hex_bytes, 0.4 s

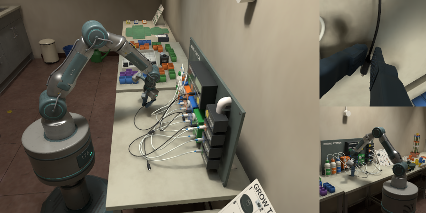R -88 804 1217, -22 95 21, -74 -30 60, 11. Base. Camera 849, 0 56 83, 100 -1 0

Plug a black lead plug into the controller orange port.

8C18064E586E796960FFF800800800
